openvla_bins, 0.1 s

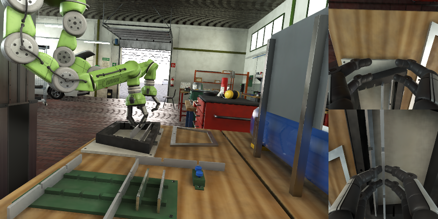R -120 72 1126, 11 99 10, -99 10 7, 0, tips 18 -7 146, 18 9 146, -18 9 146, -18 -8 146. L -98 10 1400, -8 99 13, 99 9 -6, 46, tips 18 31 131, 18 -31 131, -18 -31 131, -18 31 131. Base. Camera 288, 8 -99 -12

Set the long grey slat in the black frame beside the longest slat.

128 128 128 128 128 131 0 128 128 128 128 128 128 128 128 128 128 128 128 128 128 128 128 128 128 92 128 128 128 128 128 128 128 128 128 128 128 128 128 128 128
